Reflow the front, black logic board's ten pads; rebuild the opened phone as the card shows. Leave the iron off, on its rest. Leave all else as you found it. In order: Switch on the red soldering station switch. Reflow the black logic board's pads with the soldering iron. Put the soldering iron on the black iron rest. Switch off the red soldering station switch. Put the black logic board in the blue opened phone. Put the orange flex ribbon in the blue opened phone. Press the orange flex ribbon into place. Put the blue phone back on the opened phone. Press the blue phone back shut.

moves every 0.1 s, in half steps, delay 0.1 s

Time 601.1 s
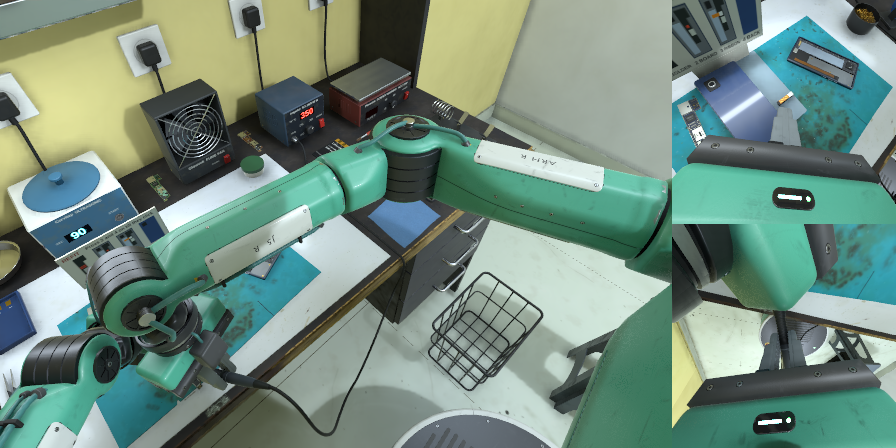C550 R460640293522597491538500593013e525590351 L429648325507571570600500490000e431587196

hold
hold
hold
hold
hold
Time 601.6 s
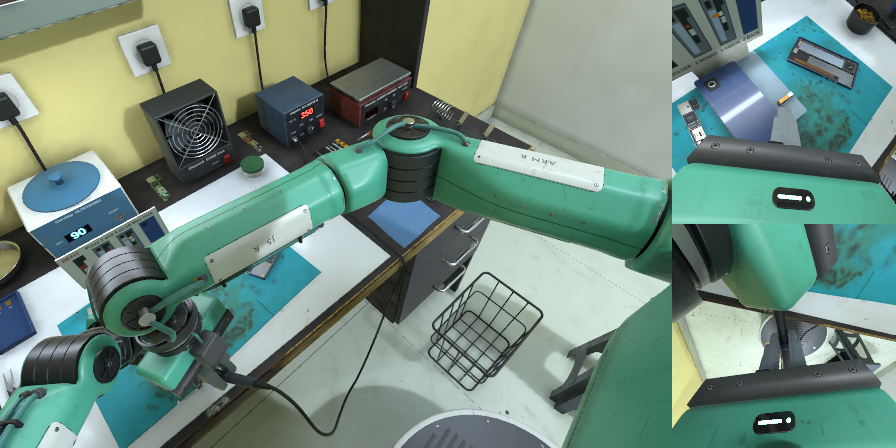C550 R460640293522597491538500593013e525590351 L429648325507571570600500490000e431587196

hold
hold
hold
R503496499
R503494499
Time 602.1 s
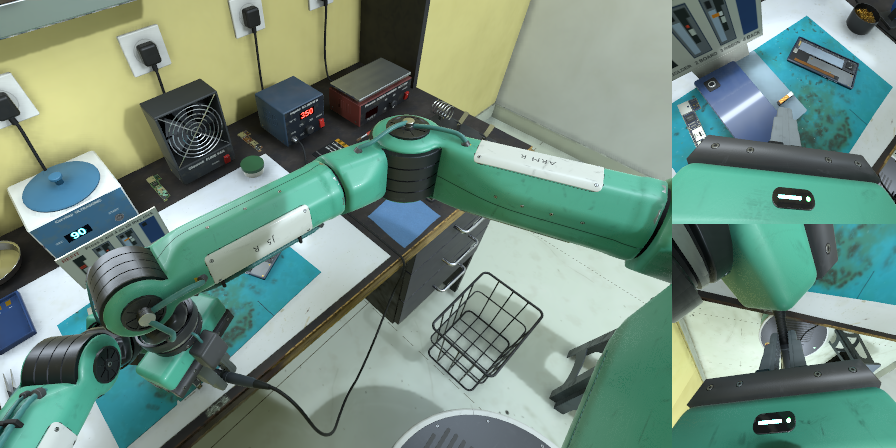C550 R460640293522597491538500593013e525590351 L429648325507571570600500490000e431587196

R501492498
hold
R503500499
R503504499
R503502499
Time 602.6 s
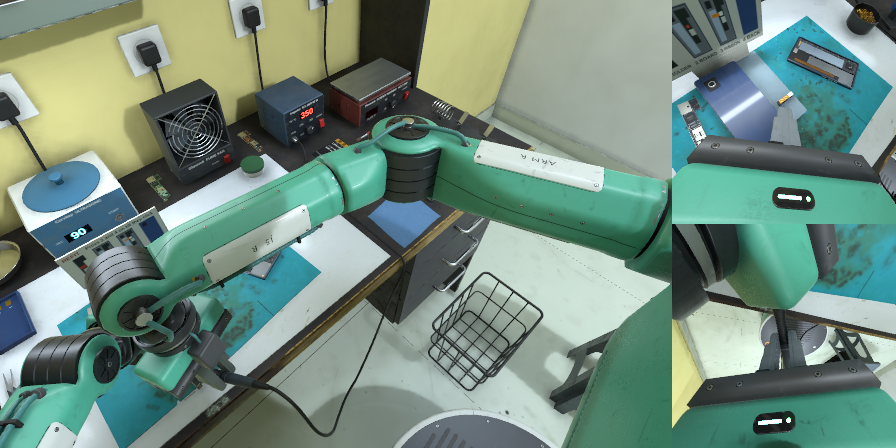C550 R460640293522597491538500593013e525590350 L429648325507571570600500490000e431587196

hold
hold
hold
hold
hold
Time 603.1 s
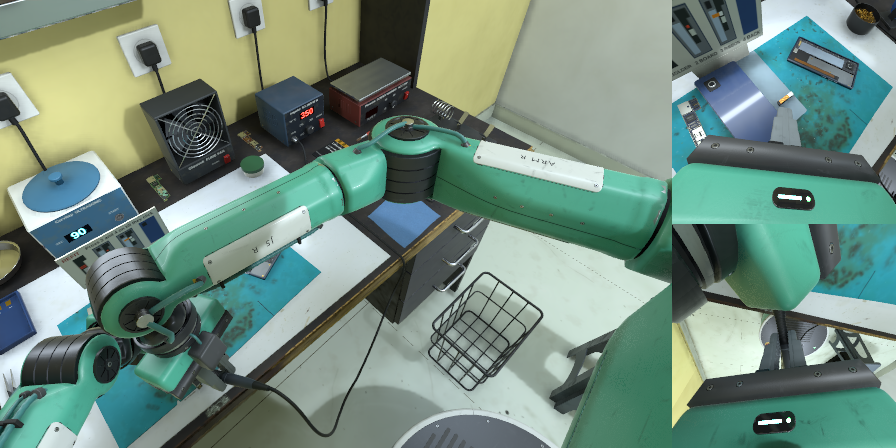C550 R460640292522597491538500593013e525590350 L429648325507571570600500490000e431587196

hold
hold
hold
hold
hold
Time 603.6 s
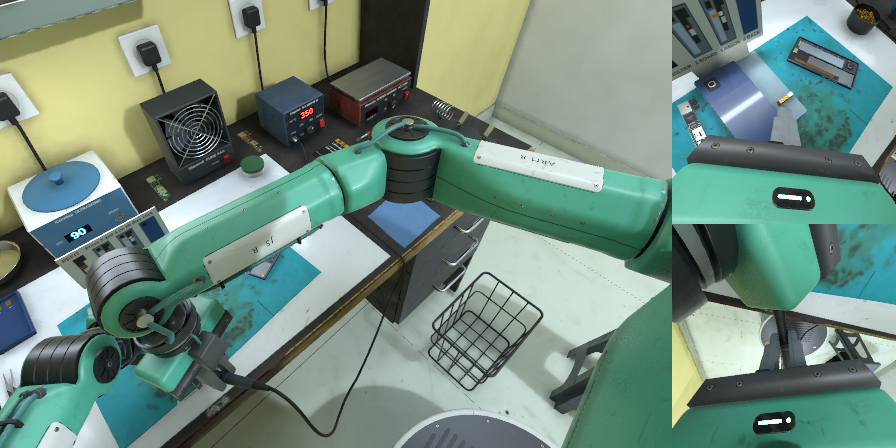C550 R460640292522597491538500593013e525590350 L429648325507571570600500490000e431587196

hold
hold
hold
hold
hold
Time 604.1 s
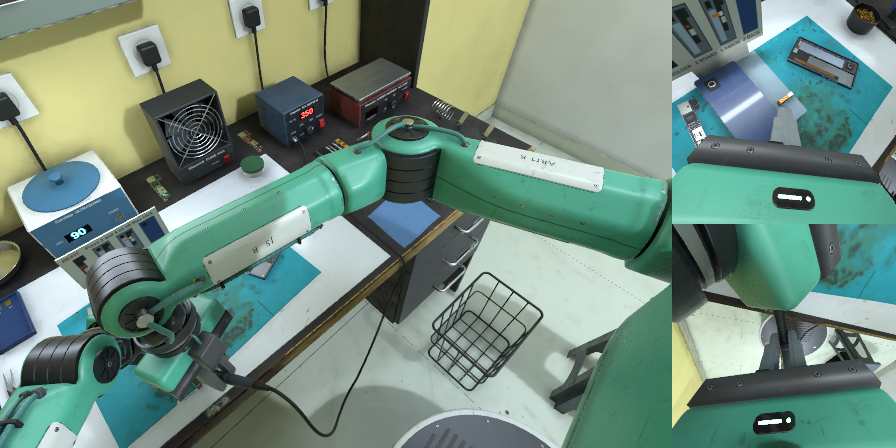C550 R460640292522597491538500593013e525590350 L429648325507571570600500490000e431587196

hold
hold
hold
hold
hold
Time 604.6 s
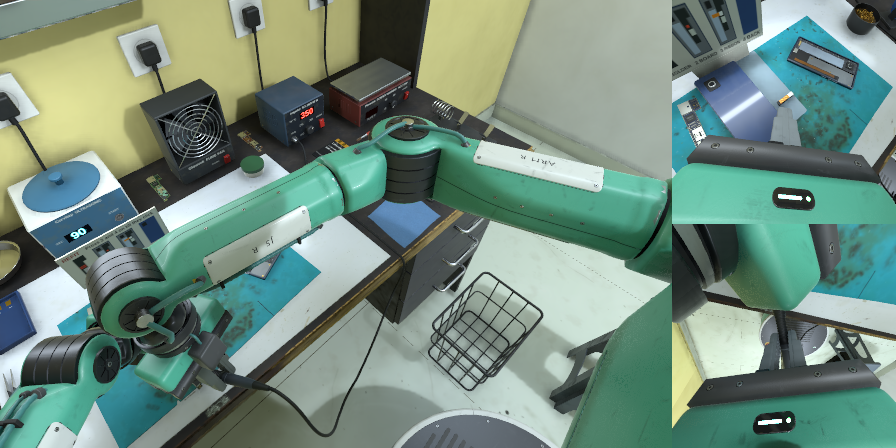C550 R460640292522597491538500593013e525590350 L429648325507571570600500490000e431587196

hold
hold
hold
hold
hold
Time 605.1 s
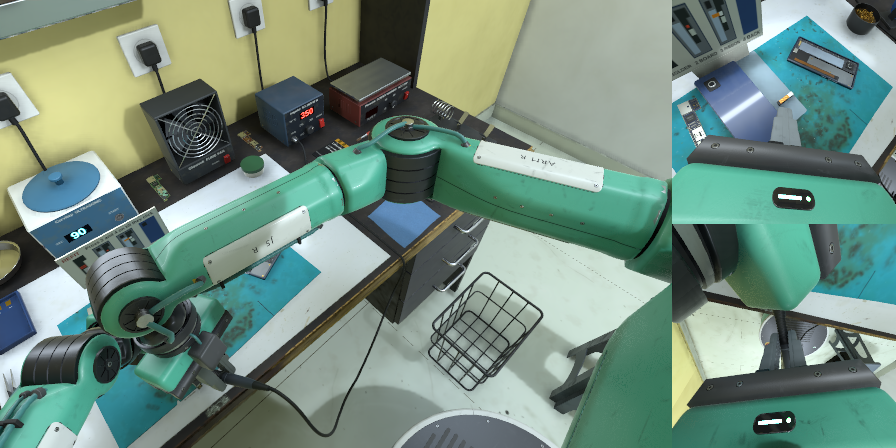C550 R460640292522597491538500593013e525590350 L429648325507571570600500490000e431587196

hold
hold
hold
hold
hold
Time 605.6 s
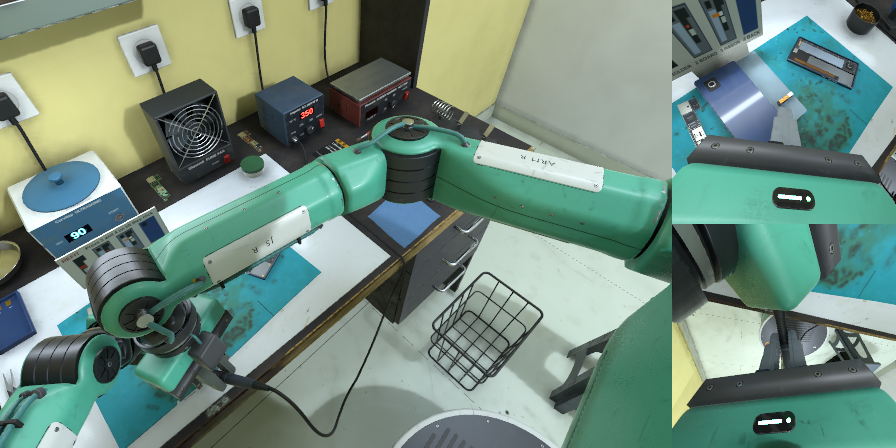C550 R460640292522597491538500593013e525590350 L429648325507571570600500490000e431587196

R503494499
R502492501
R498494504
R497496505
R498500504
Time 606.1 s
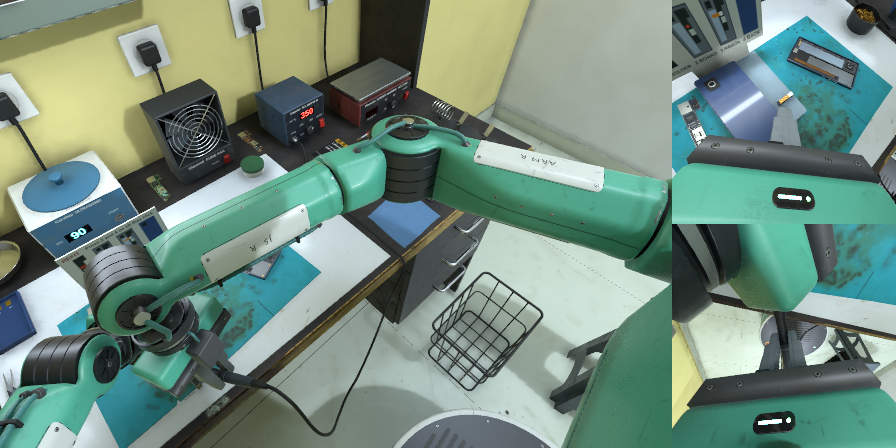C550 R460639293522597490538500593013e525590350 L429648325507571570600500490000e431587196

R502504501
hold
hold
R502498501
hold
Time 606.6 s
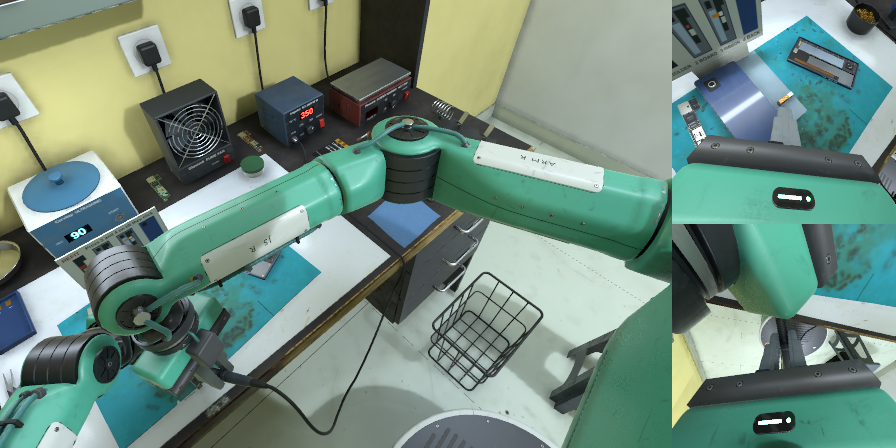C550 R459640293522597490538500593013e525590350 L429648325507571570600500490000e431587196

hold
hold
hold
hold
hold
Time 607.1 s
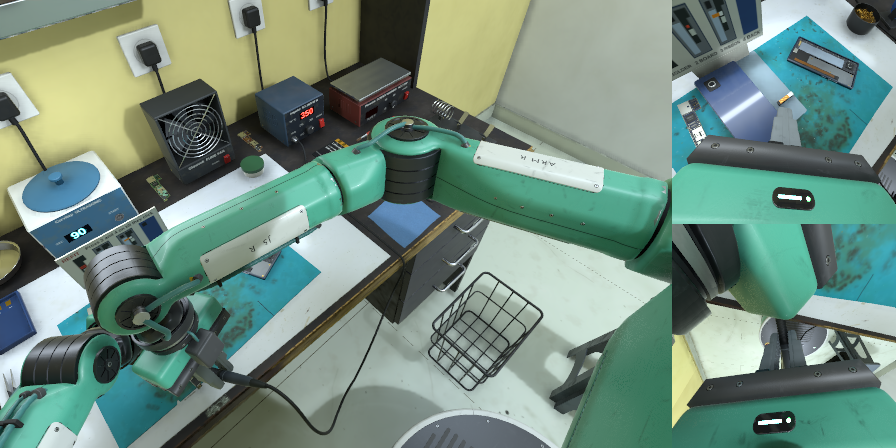C550 R459640293522597490538500593013e525590350 L429648325507571570600500490000e431587196

hold
hold
hold
hold
hold
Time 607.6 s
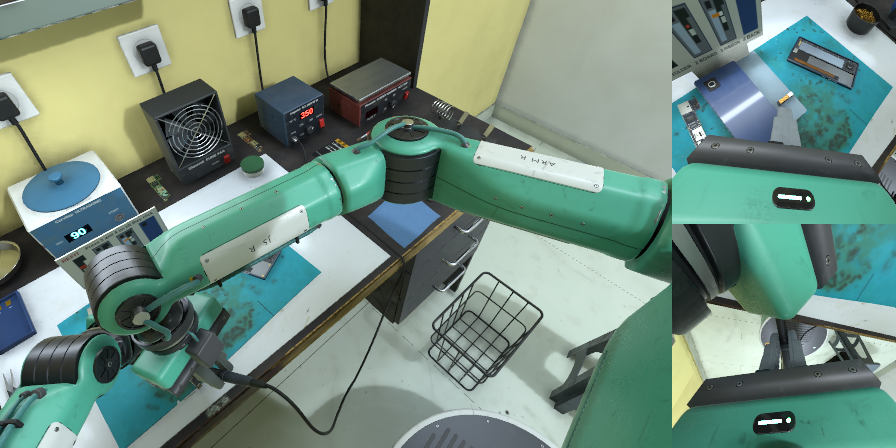C550 R459640293522597490538500593013e525590350 L429648325507571570600500490000e431587196

hold
hold
hold
hold
hold
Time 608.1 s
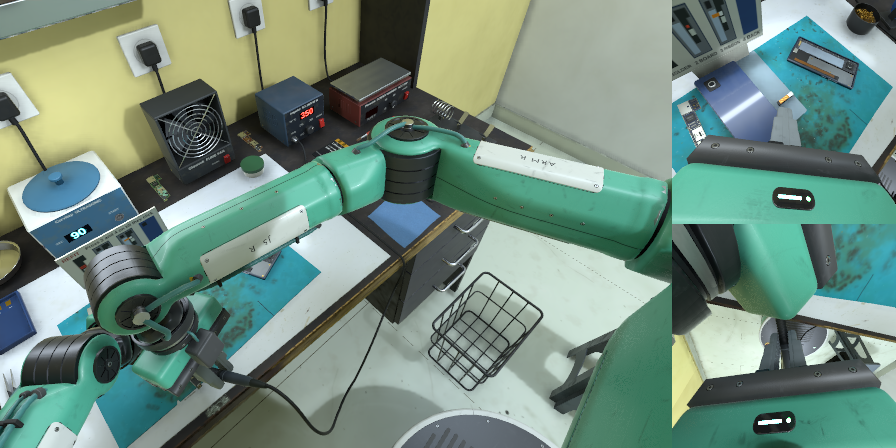C550 R459640293522597490538500593013e525590350 L429648325507571570600500490000e431587196

hold
hold
hold
hold
hold
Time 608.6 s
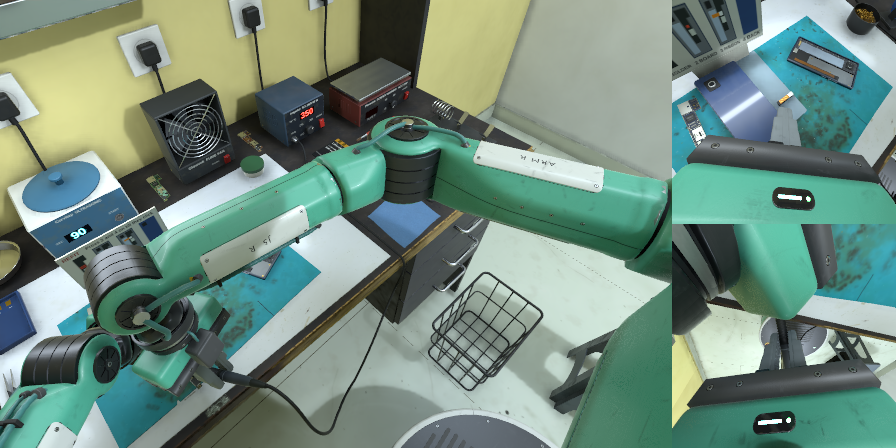C550 R459640293522597490538500593013e525590350 L429648325507571570600500490000e431587196

hold
hold
hold
hold
hold
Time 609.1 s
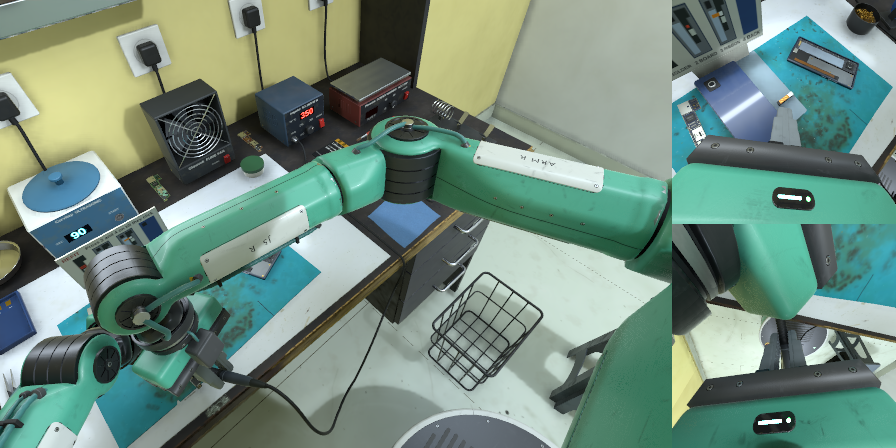C550 R459640293522597490538500593013e525590350 L429648325507571570600500490000e431587196

hold
hold
hold
R503496499
R504492502
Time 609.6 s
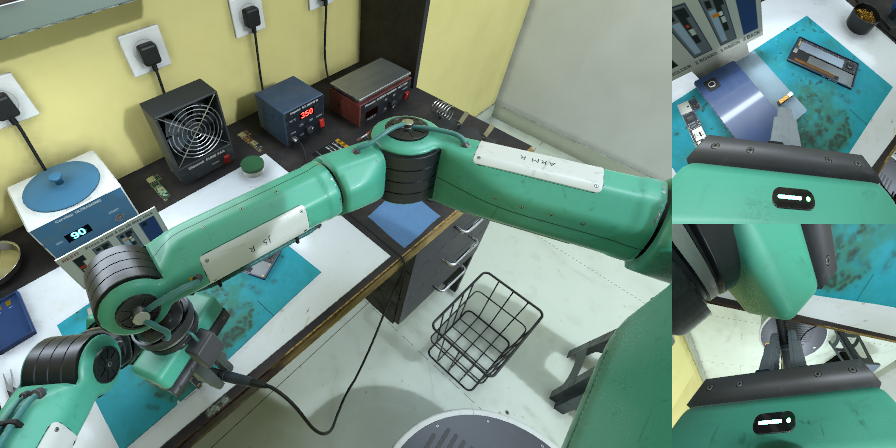C550 R459640293522597490538500593013e525590350 L429648325507571570600500490000e431587196

hold
R503496504
R504502502
R504504502
hold
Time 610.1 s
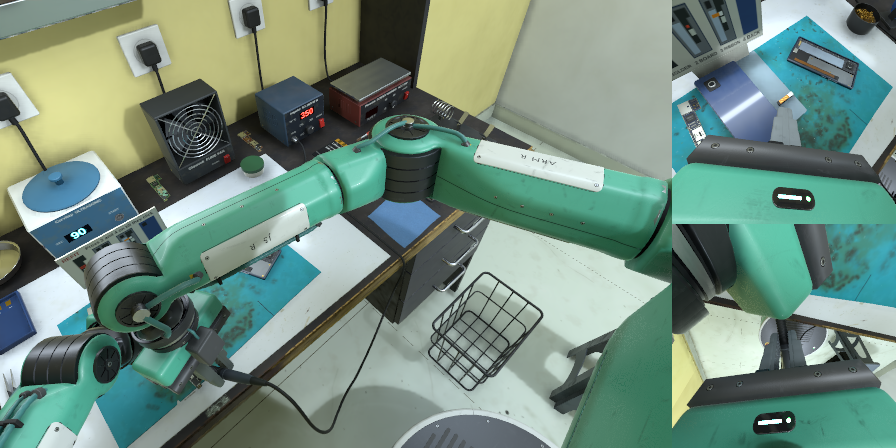C550 R459640294522597490538500593013e525590350 L429648325507571570600500490000e431587196

hold
hold
hold
hold
hold
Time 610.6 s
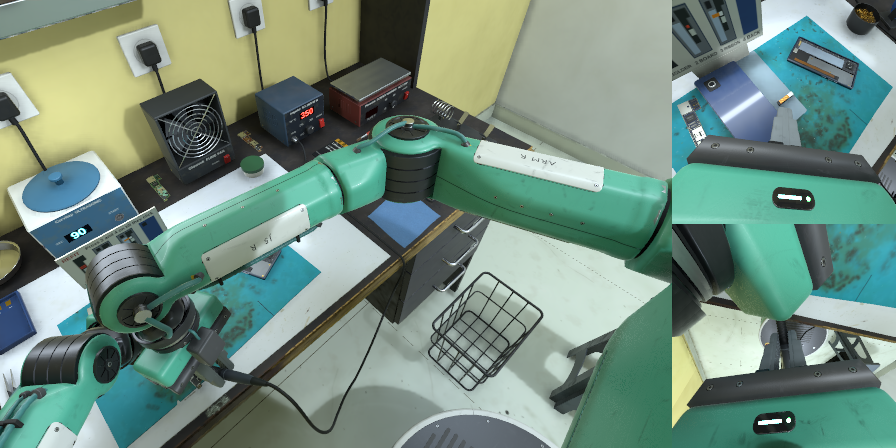C550 R459640294522597490538500593013e525590350 L429648325507571570600500490000e431587196

hold
hold
hold
hold
hold
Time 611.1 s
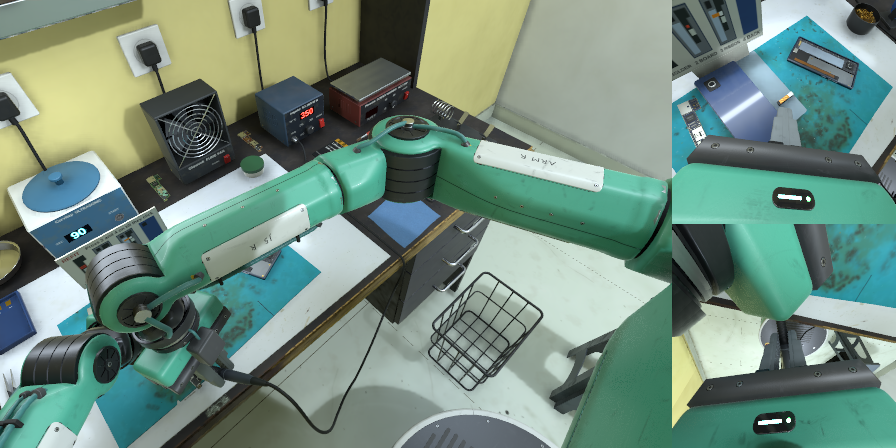C550 R459640294522597490538500593013e525590350 L429648325507571570600500490000e431587196

R503496499
R503494499
R501494498
hold
R503500499
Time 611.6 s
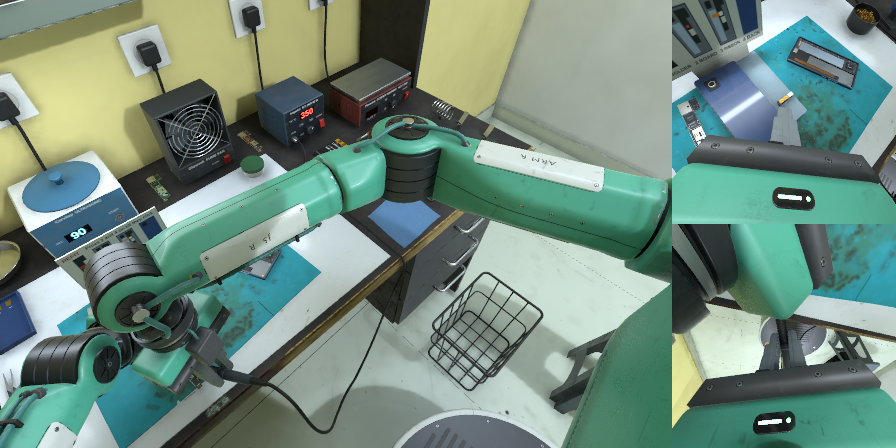C550 R459640294522597490538500593013e525590350 L429648325507571570600500490000e431587196

R503502499
R503502499
hold
hold
R502500501500500500500
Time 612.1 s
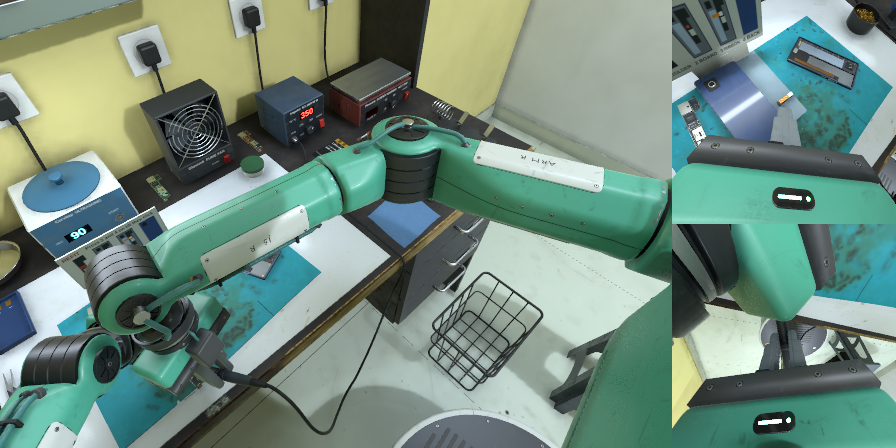C550 R459640293522597491538500592013e525590350 L429648325507571570600500490000e431587196

hold
hold
R504498500
hold
hold
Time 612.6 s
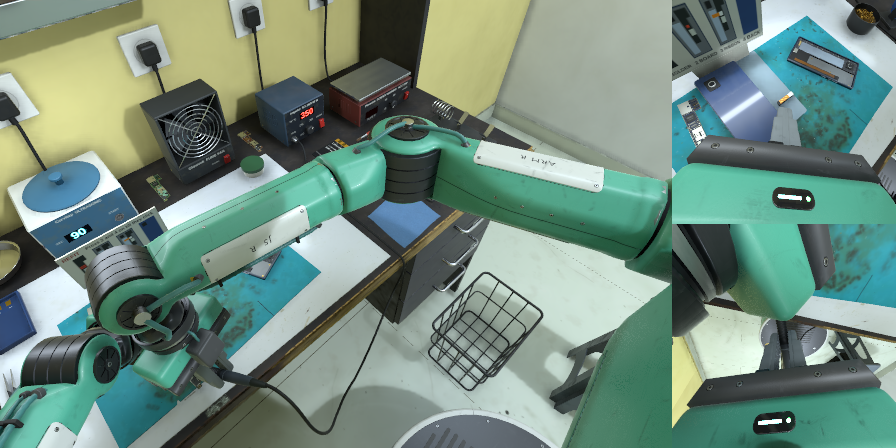C550 R459640293522597491538500593013e525590350 L429648325507571570600500490000e431587196

hold
hold
hold
hold
hold
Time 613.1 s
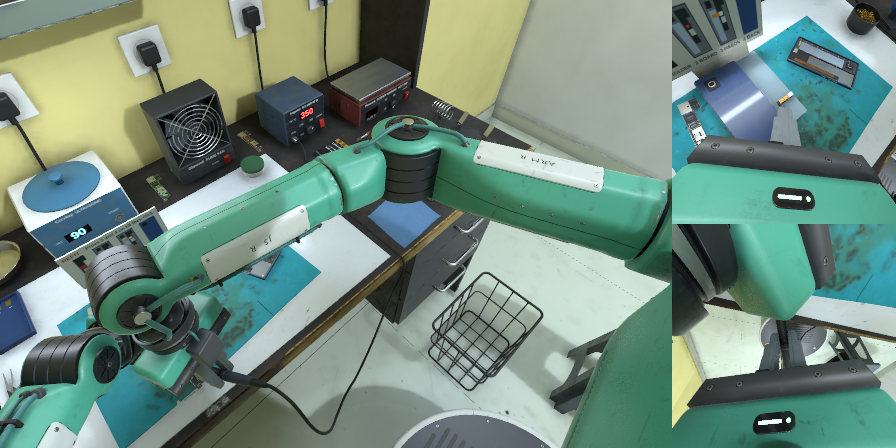C550 R459640293522597491538500593013e525590350 L429648325507571570600500490000e431587196

hold
hold
hold
hold
hold
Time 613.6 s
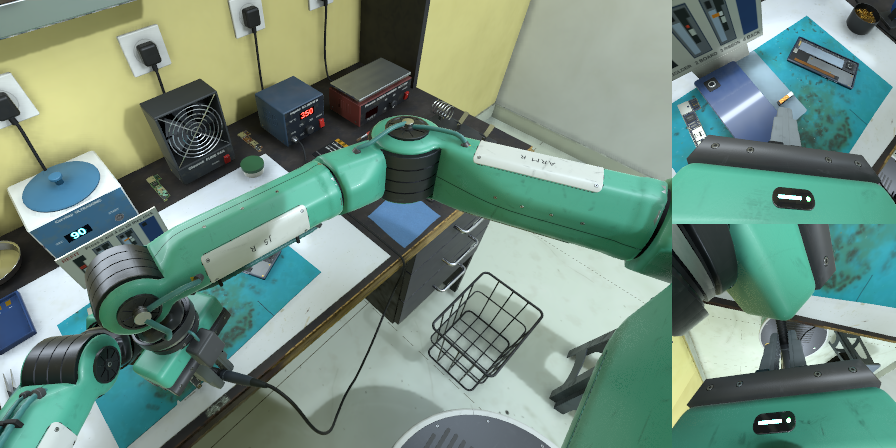C550 R459640293522597491538500593013e525590350 L429648325507571570600500490000e431587196

hold
hold
hold
hold
hold
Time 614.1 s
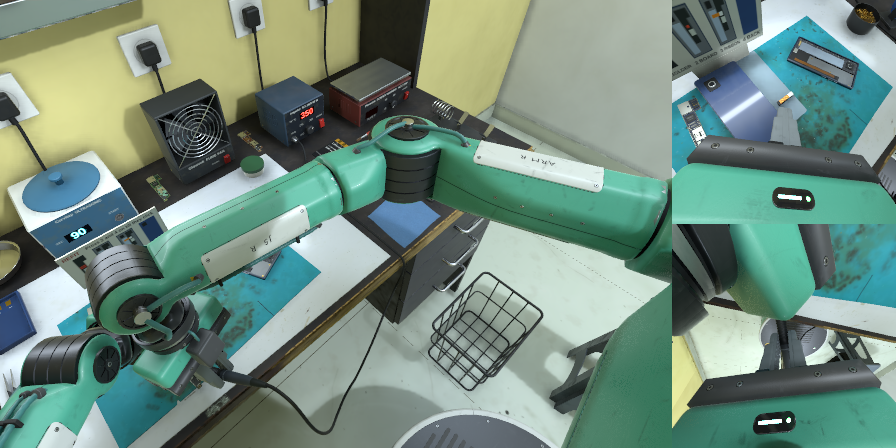C550 R459640293522597491538500593013e525590350 L429648325507571570600500490000e431587196

hold
hold
hold
hold
hold
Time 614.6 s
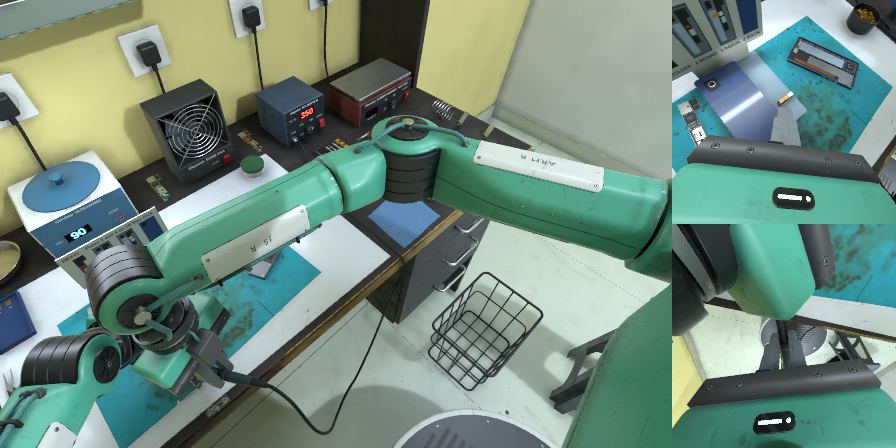C550 R459640293522597491538500593013e525590350 L429648325507571570600500490000e431587196

hold
hold
hold
hold
hold
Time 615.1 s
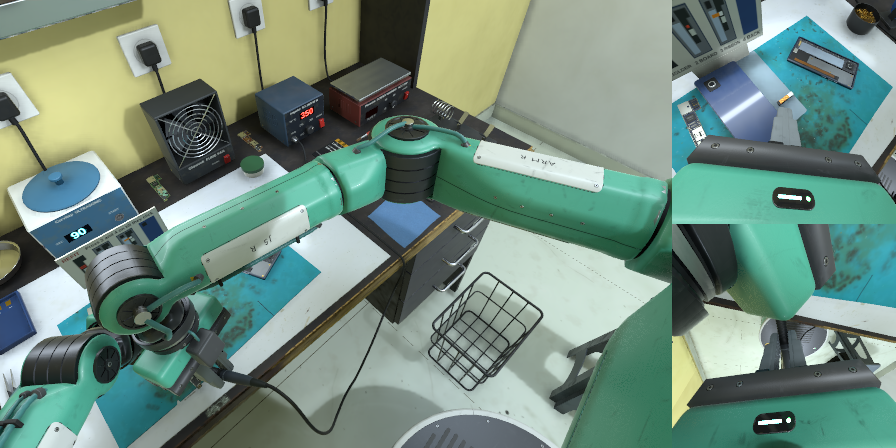C550 R459640293522597491538500593013e525590350 L429648325507571570600500490000e431587196

hold
hold
R502496501
R502492501
R504492502
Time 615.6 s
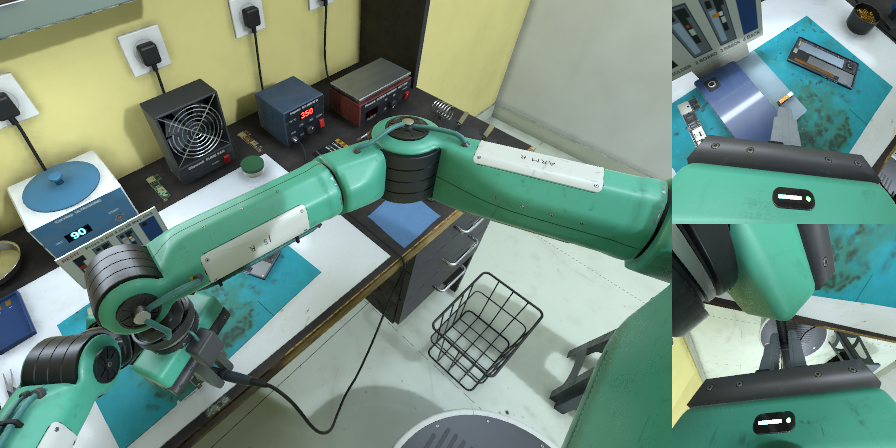C550 R459640294522597491538500592013e525590350 L429648325507571570600500490000e431587196

R505496503
R505502503
R504504500
hold
hold
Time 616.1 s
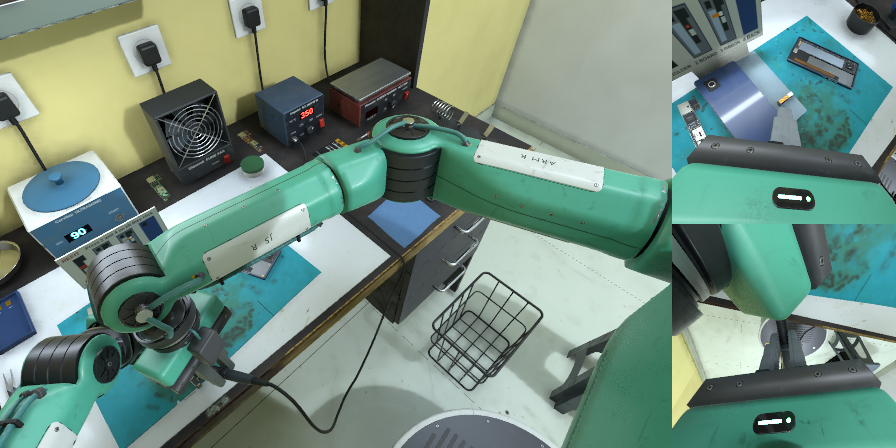C550 R460640294522597491538500592013e525590351 L429648325507571570600500490000e431587196

hold
hold
hold
hold
hold
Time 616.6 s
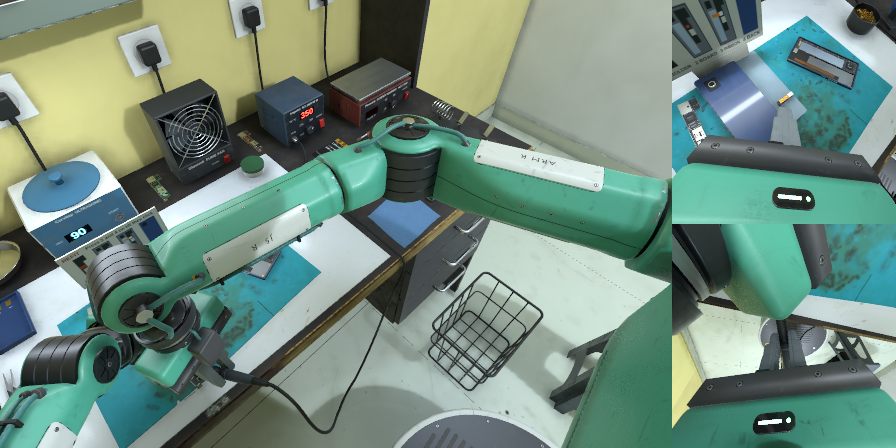C550 R460640294522597491538500592013e525590351 L429648325507571570600500490000e431587196

hold
hold
hold
hold
hold
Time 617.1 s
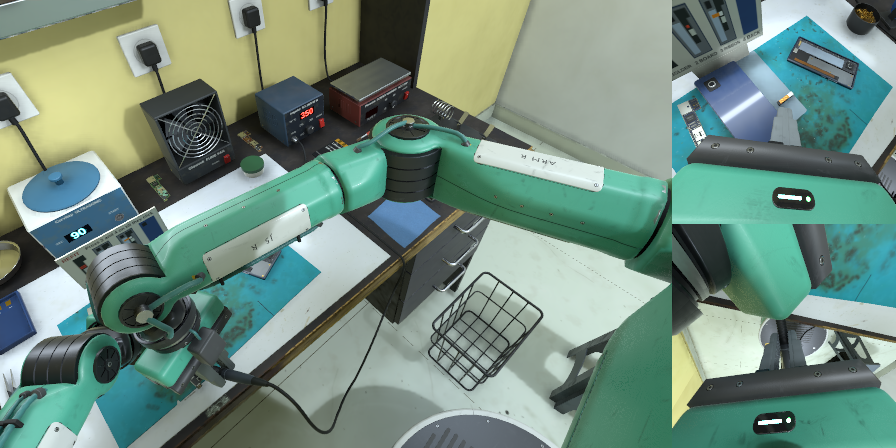C550 R460640294522597491538500592013e525590351 L429648325507571570600500490000e431587196

hold
hold
hold
hold
hold
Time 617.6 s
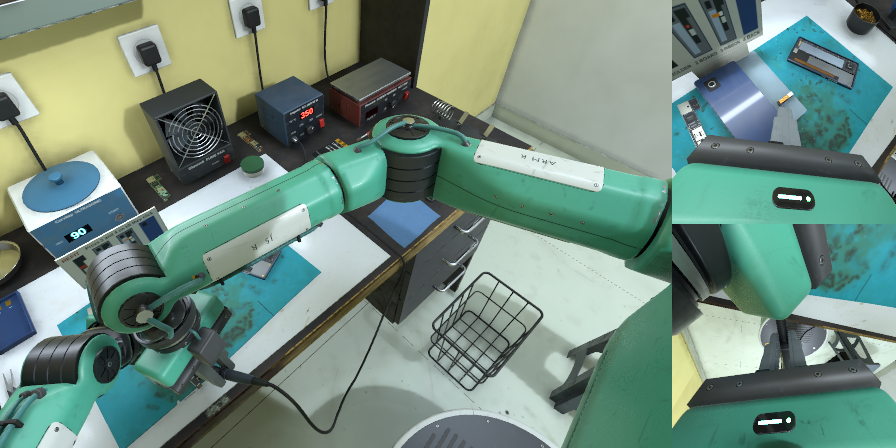C550 R460640294522597491538500592013e525590351 L429648325507571570600500490000e431587196

hold
hold
hold
hold
hold
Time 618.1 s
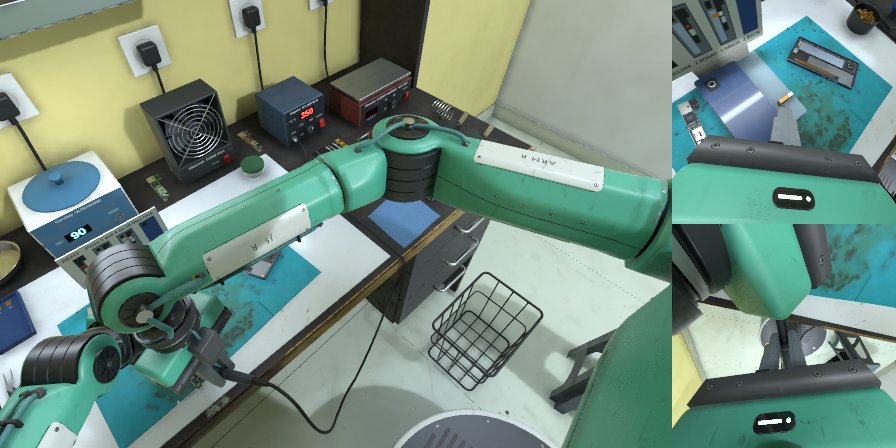C550 R460640294522597491538500592013e525590351 L429648325507571570600500490000e431587196

hold
hold
hold
hold
hold
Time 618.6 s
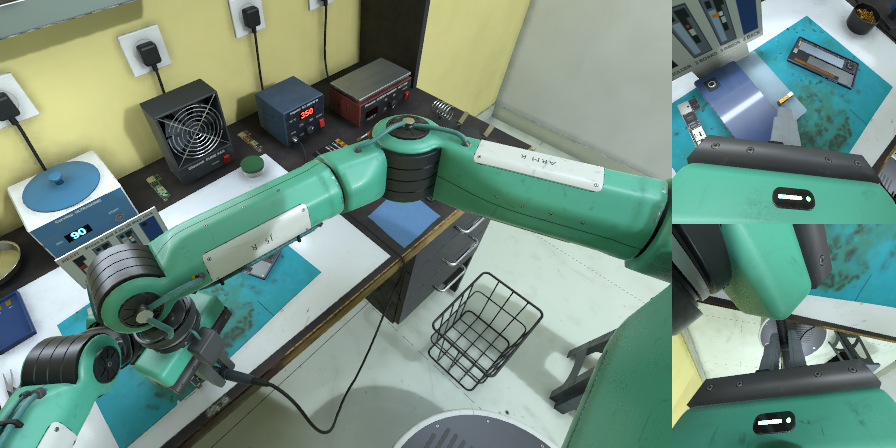C550 R460640294522597491538500592013e525590351 L429648325507571570600500490000e431587196

hold
hold
hold
R505486503
R510472507
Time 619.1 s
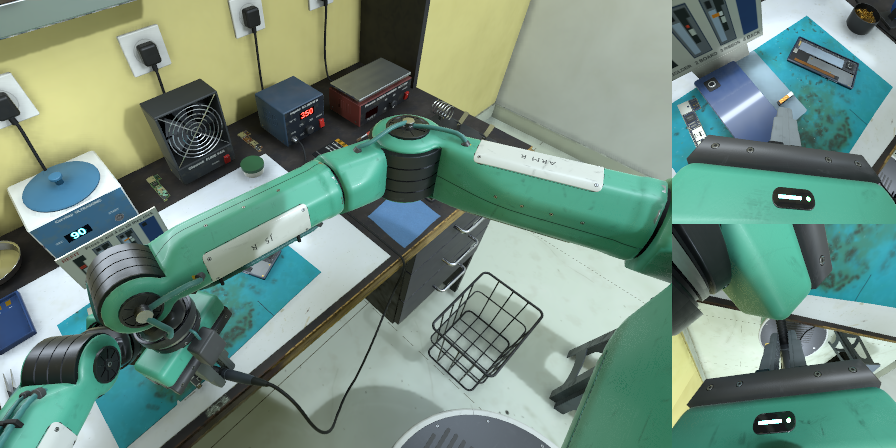C550 R460640294522597491538500592013e525590351 L429648325507571570600500490000e431587196

R514462512
R515464514
R511478510
hold
hold
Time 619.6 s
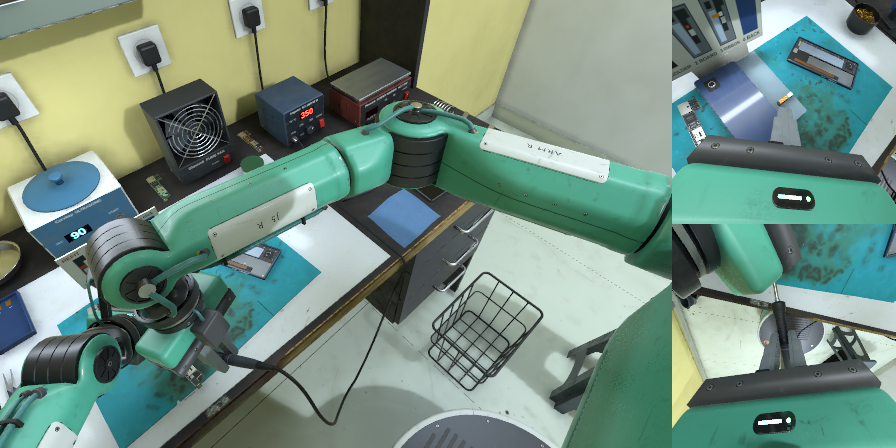C550 R462633296522597491538500592013e527587354 L429648325507571570600500490000e431587196

hold
hold
hold
R522488518501502503500
R543476539502504505500
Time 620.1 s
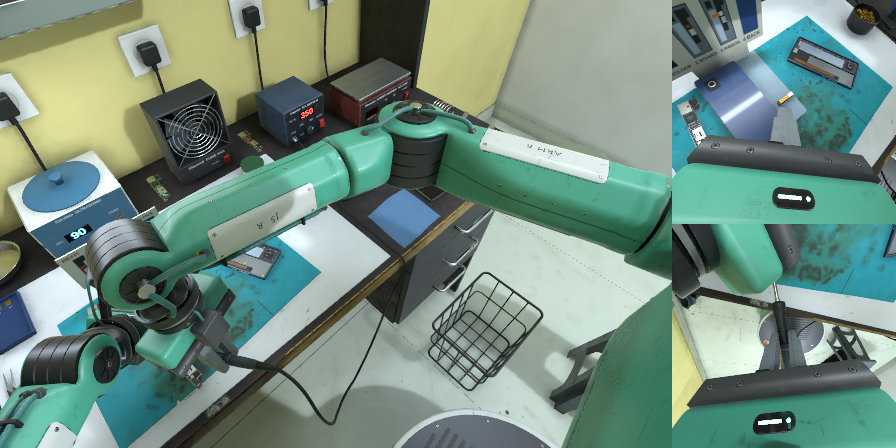C550 R462633297522597491538500592013e527587354 L429648325507571570600500490000e431587196

R560466559503506508500
R571460569504508509500 L504498500500498500532
R576460571504508509500e575456582 L504500493493488496500
R579464575504508509500e583448579 L506500483484478492500
R581472576505508507500e585466571 L510500476474468489500
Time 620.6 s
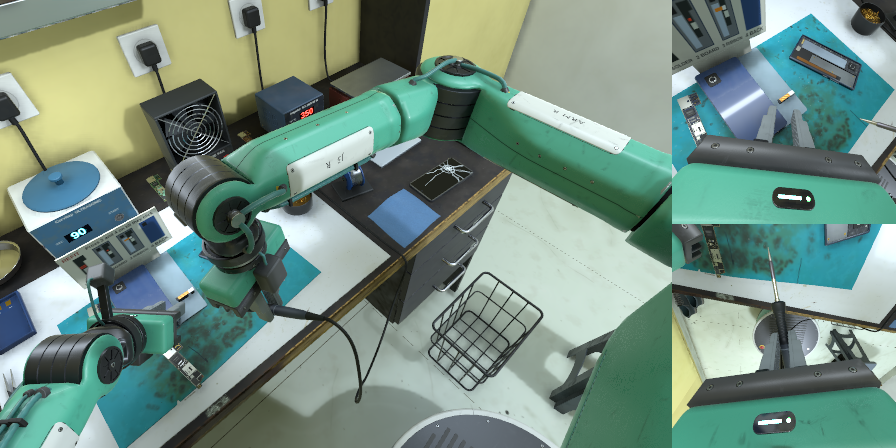C550 R479625313513599493544500590013e542581373 L429649324504573568600498496032e431586196

R580482578505508507500e588490566 L511504470469462487500
R579490579507508508500 L512504468467458486500
R580498582507508508500 L512502466465456485500
R578504581507508508500 L514504467465458485500
R579506584507508508500 L515502465465456485500
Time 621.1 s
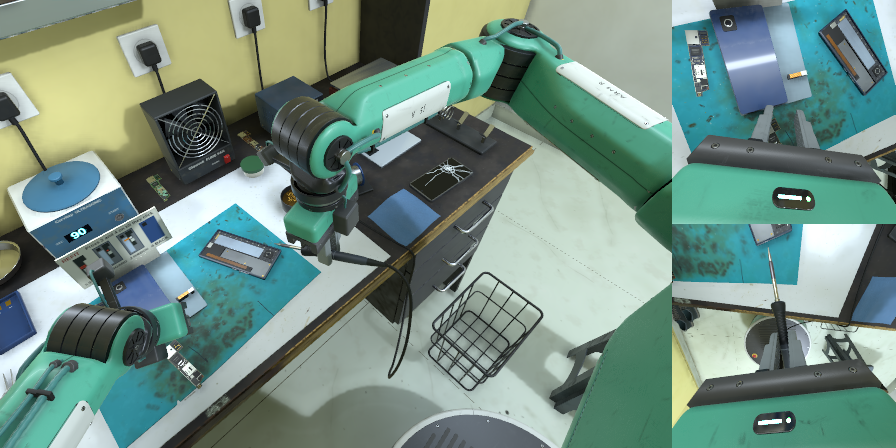C550 R500622334505600498550499586013e567576391 L431650315494590544593490534032e431578200

R580508582507508508500 L517502466467458486500e501476538
R580508582507508508500 L515500465465458485500e502474541
R580508582507508508500 L515500465465458485500e502482541
R578508581507508508500 L516500468467460486500e503486539
R580508582507508508500 L514500471474466489500
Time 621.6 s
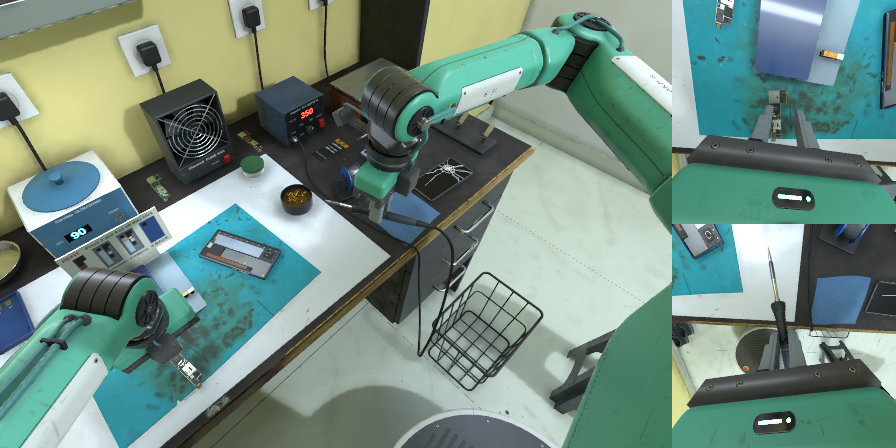C550 R520625356497600505557498582013e598579401 L435650306496599512572495570032e431572209

R580506582507508508500 L510498480481476493500
R580506582507508508500e627506492 L506498487489488495500
R579508579507508508500e624510484
R578506581507508508500e619518476 L501500498500500500500
R578506581507508508500e612514468
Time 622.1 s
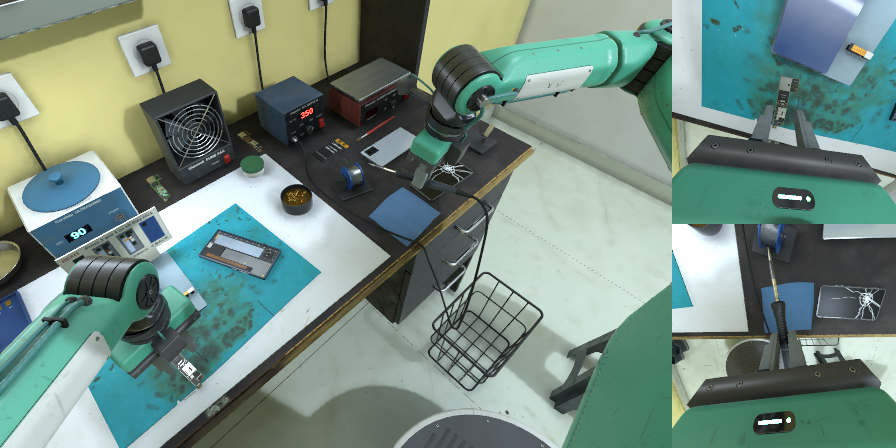C550 R541627378489599511563498578013e633582400 L437650303500600500560500580032e432570214

R578506581507510508500
R580508582507510508500
R579506579507508508500
R579506579507508508500
R579506579509508509500
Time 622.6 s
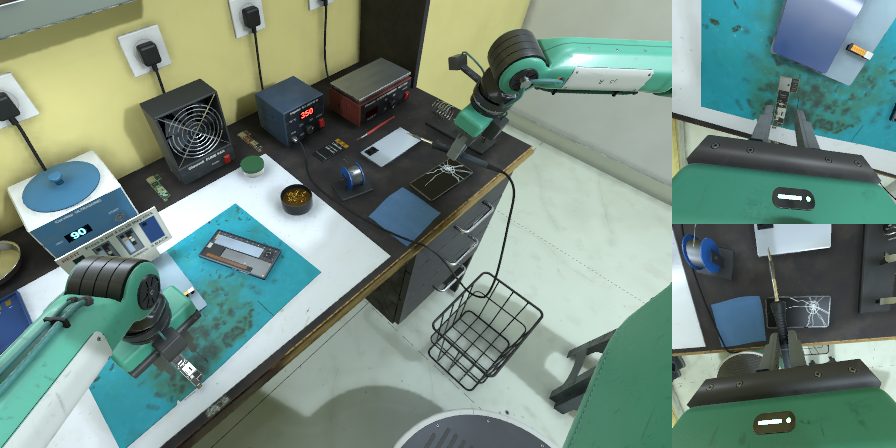C550 R562630400482597518569500573013e662584389 L437650303500600500560500580032e431571214

R575506578507508508500
R563504562506506505500
R545502545504506504500
R522500522
hold
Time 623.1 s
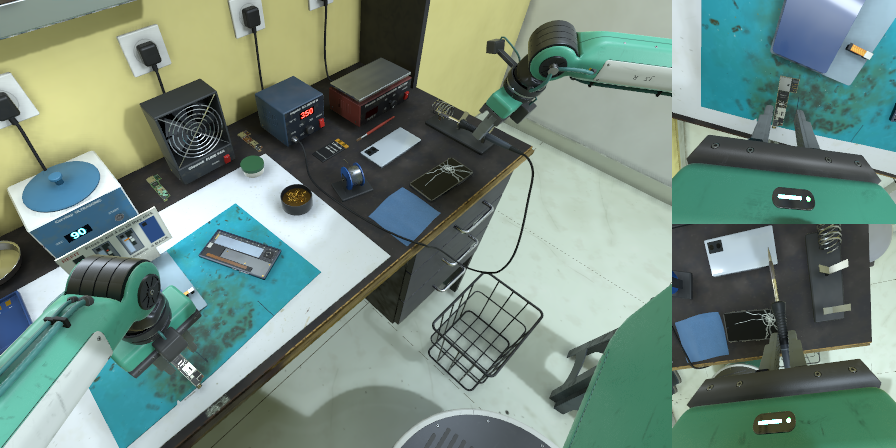C550 R578632417477595524573500568013e679583376 L437650303500600500560500580032e431571214

hold
hold
hold
hold
R498496495 L499498497
hold
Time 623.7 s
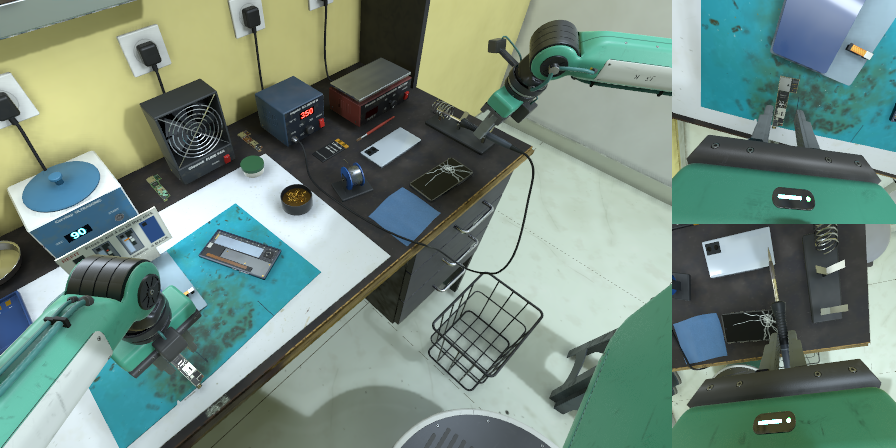C550 R578632417478595524573500568013e679583376 L437650303500600500560500580032e431571214

hold
R500498496
hold
hold
R523498512497500496500
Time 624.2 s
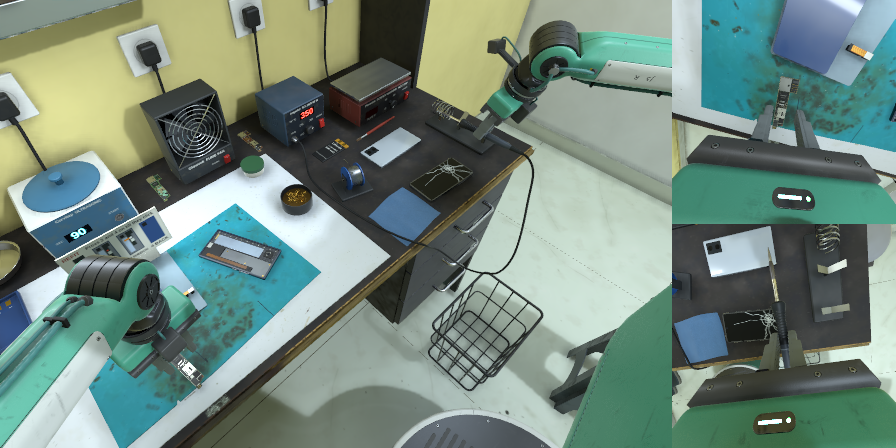C550 R578632416477594524573500568013e679583376 L437650303500600500560500580032e431571214

R547500528491500491500
R569502541487500487500
R582506547484500483500
R573512547484502483500
R549518545487502487500
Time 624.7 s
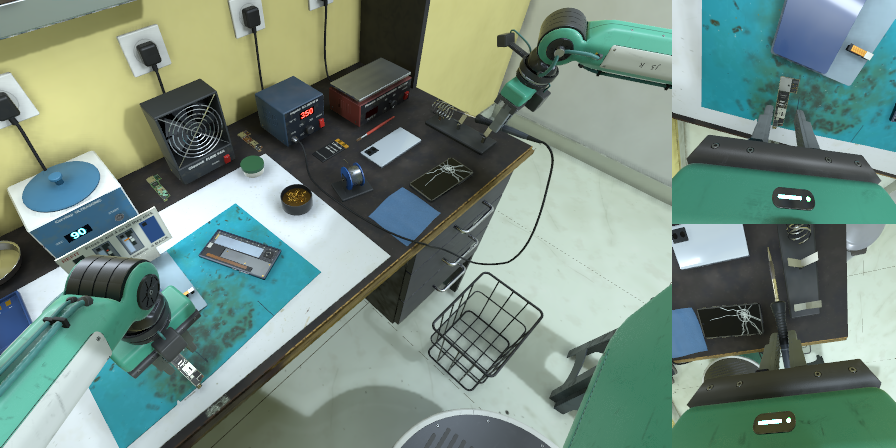C550 R591633424486598515573500568013e682582374 L437650303500600500560500580032e431571214

R512526539491500491500
R483534534496500494500
R470528534503500499500
R464518536506500505500
R464512536511500510500
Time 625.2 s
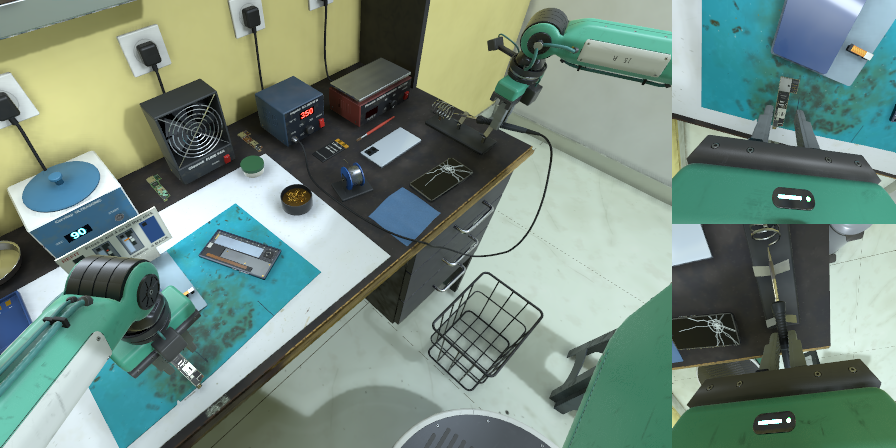C550 R593640436493599508573500568013e675584380 L437651303500600500560500580032e431571214

R468512533513500511500
R471514528516500512500
R475514523515500514500
R484512514513500511500
R492508507509500509500
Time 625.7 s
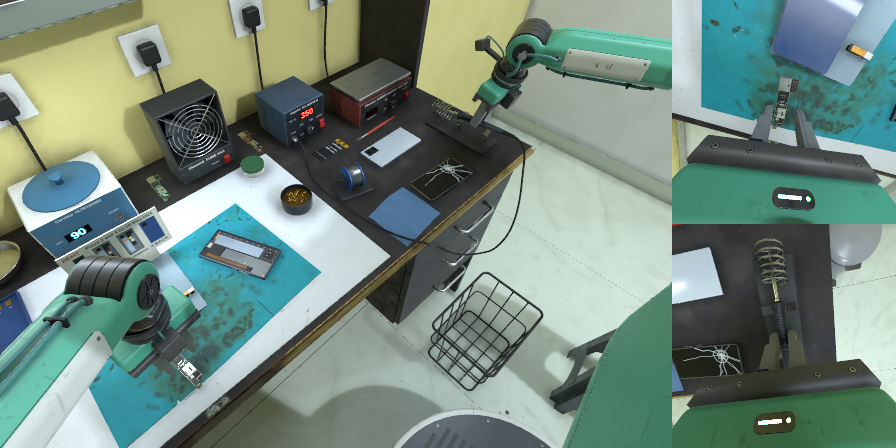C550 R585645444483597519573500568013e672585382 L437650303500600500560500580032e431571214

R497508501508500506500
R501508498506500505500
R501506498506500505500
R501506498506500505500
R499502497
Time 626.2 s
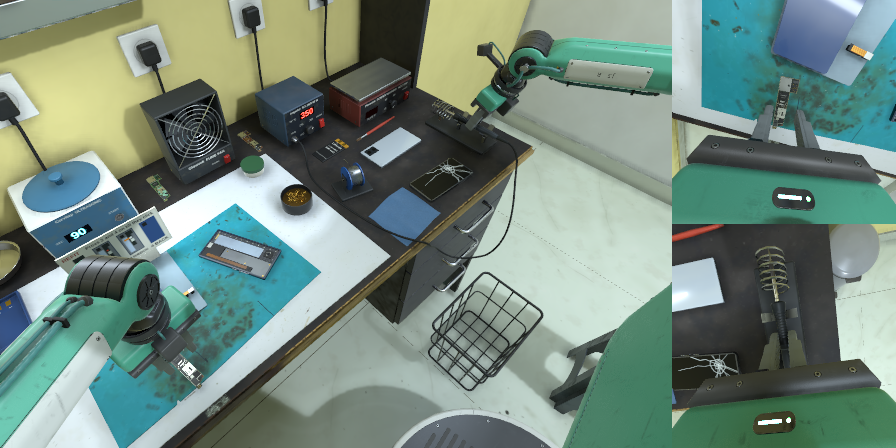C550 R584648446477594525574500568013e674584381 L437650303500600500560500580032e431571214

hold
hold
R499500497
hold
R501500498
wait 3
R501500498500498500521
